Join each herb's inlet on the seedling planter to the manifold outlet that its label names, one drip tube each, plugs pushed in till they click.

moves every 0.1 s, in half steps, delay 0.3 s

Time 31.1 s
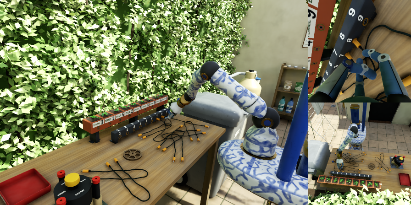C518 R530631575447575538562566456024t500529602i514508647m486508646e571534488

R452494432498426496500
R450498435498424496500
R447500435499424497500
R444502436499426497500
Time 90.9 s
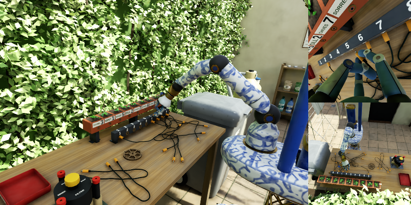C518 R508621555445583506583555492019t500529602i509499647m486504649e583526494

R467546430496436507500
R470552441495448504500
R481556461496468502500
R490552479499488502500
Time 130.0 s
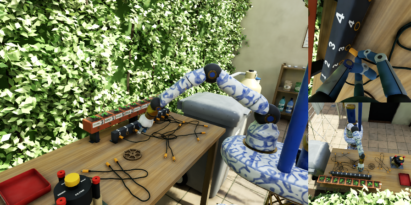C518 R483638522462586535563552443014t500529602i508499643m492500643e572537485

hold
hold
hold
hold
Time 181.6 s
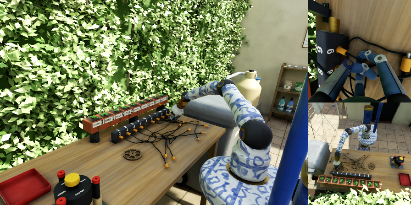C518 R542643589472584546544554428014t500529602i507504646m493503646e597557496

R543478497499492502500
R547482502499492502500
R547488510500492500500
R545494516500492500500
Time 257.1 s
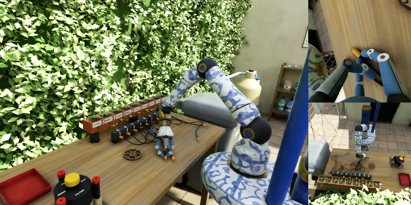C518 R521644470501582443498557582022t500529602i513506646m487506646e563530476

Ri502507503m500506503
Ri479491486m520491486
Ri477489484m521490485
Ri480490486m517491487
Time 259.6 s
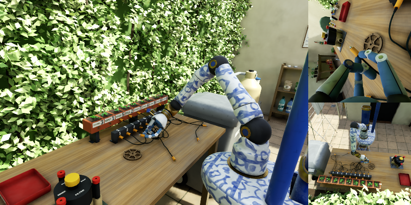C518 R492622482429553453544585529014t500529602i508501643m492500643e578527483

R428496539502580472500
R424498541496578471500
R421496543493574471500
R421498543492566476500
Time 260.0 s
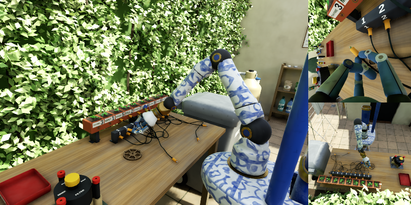C518 R475620492424566502565576498014t500529602i508501643m492500643e575519472

R425502544492554480500
R437510540494532487500
R453514534497514491500e465558527
R475508519e483536522
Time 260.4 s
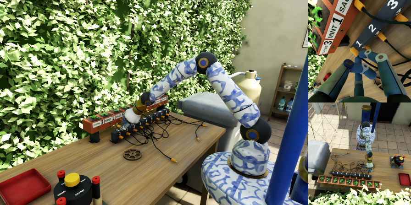C518 R459620502448580531568561458014t500529602i508501643m492500643e556522459

R493502507500502500500
hold
hold
hold
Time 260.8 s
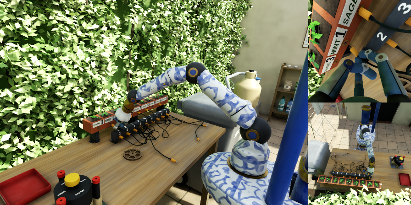C518 R451623507456584533567555450014t500529602i508501643m492500643e547533463

hold
hold
R497496505500502500500
R493494510499504497500
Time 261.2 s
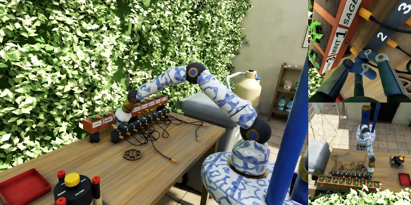C518 R451623507456583533566555449014t500529602i508501643m492500643e547533463

R491496511
R489498509
R489498509
R492500509
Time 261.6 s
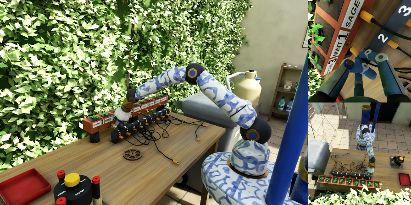C518 R450622509458584534566554448014t500529602i508501643m492500643e546534463

R492500509
R491496506
R494498506
R495500504
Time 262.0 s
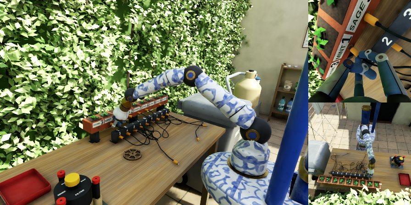C518 R448622510458584534566554448015t500529602i508501643m492501643e545537464

hold
hold
hold
R492500504511500512500
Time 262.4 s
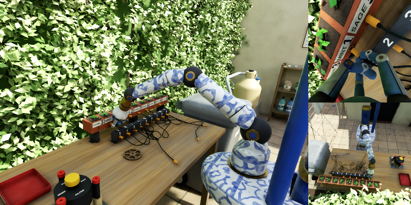C518 R447622511458584534566554448015t500529602i508503643m491504643e545538465

R488498507519500522500
R486494507512500518500
R483494510504500508500
R480492515i484491490
R477492516i484490490
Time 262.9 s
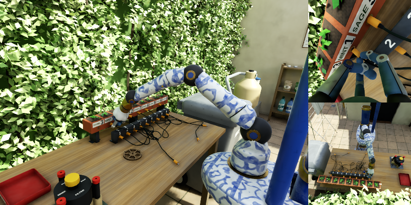C518 R446621511451578539562563452017t500529602i508506644m491506644e544535461

R478496519
R476496522
R476498522i485486490
R474494521
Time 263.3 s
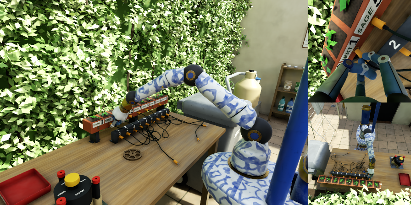C518 R445620512450576540560564453023t500529602i507512644m490511645e543536460

R472496520
hold
hold
R480502515
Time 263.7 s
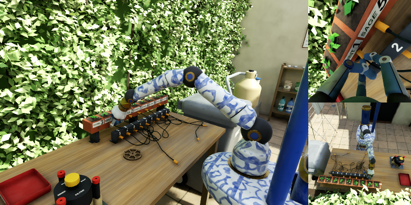C518 R443619514450577540561564452029t500529602i508517645m491517645e543538462

R490508508
R504514498
R513516492
R517512490
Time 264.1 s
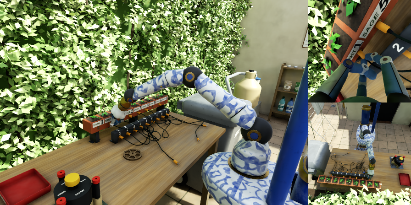C518 R443619514450577540561564452030t500529602i509519645m492518645e543538462

R512506493i484493491m516494491
Ri485498492m516499491
R504500498i486500493m516501492
hold
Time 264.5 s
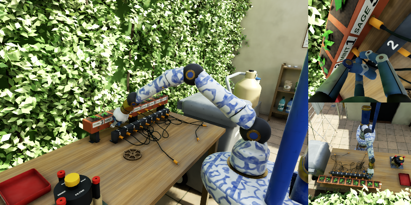C518 R446622512449576541559565453015t500529602i508503643m491502644e544534459

Ri504503500m498503499
Ri513508500m489506498
Ri511507498
Ri513508500m487507499
Ri502502503m498503503
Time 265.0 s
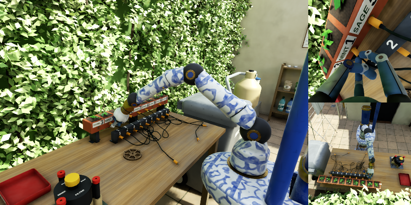C518 R446622512449575541559566453016t500529602i509503643m490502643e544534459

Ri497499504m504500504
Ri493497503m508498503
Rm506498502
hold
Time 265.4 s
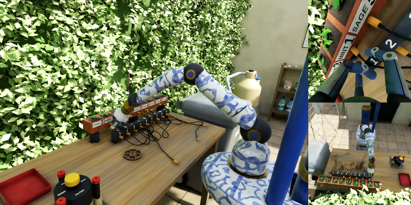C518 R447622511449575541559566453034t500529602i520510644m479509643e544534458

hold
Rm501500501
hold
hold
R526486479504494505500
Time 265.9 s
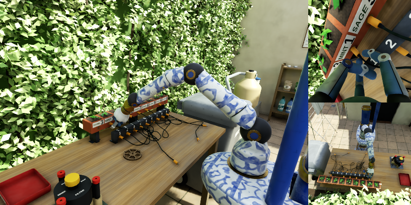C518 R447622511449576541559566453024t500529602i514507646m486507646e544534458

R557476459509484511500
R576478452510462517500
R583490455508442520500e536450461
R584498460507430519500e544470520
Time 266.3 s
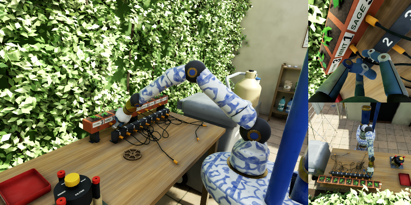C518 R450620508445573541559568457024t500529602i514507646m486507647e545531456

R578502466505422518500e541490557
R573508467500416514500e529510572
R571510470497414508500
R568510474497414501500
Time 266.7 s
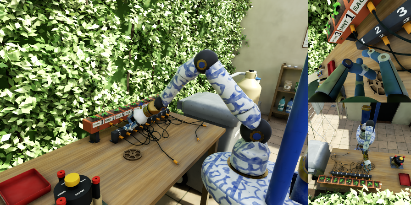C518 R468617498422561515560579490024t500529602i514507646m486507647e553519447

R566512474499412497500
R564512476502412497500
R563512477503414495500
R562512476507414493500e472550524
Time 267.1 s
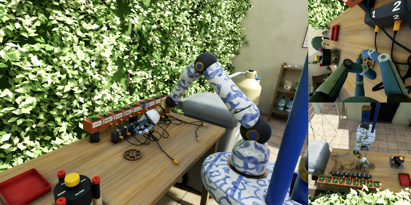C518 R483619490427558465552581526024t500529602i514507646m486507647e557523461

R559512472509414494500e467542509
R560512468512414496500
R564512469514414497500
R567514465517416499500
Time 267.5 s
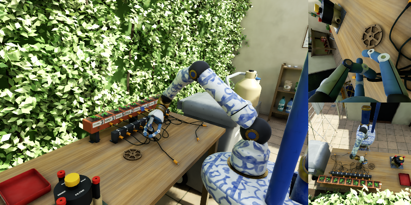C518 R498622483465564431529577557024t500529602i514507646m486507647e553532469

R567520461518422502500
R566524460517430504500
R561530464514442504500
R543538471509464504500
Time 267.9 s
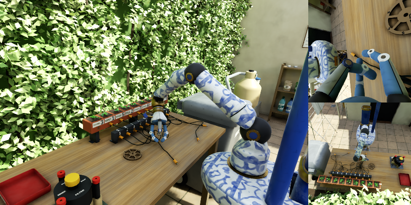C518 R515625475510572432489569571024t500529602i514507646m486507647e548534465

R526540479505482503500
R511526491
R502508497502498501500
hold
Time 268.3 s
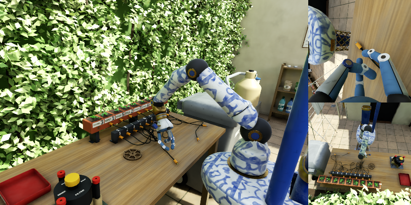C518 R527633469530578445463563569024t500529602i514507646m487507647e547529457

hold
hold
hold
hold
R508514491502512501500
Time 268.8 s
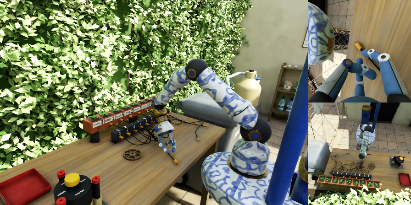C518 R528635468530579446461562568024t500529602i514507646m487507647e547529456

R516528480502522501500
R517532478502522501500
R515534481502516501500
R510530485500508500500e491510499
R505524489
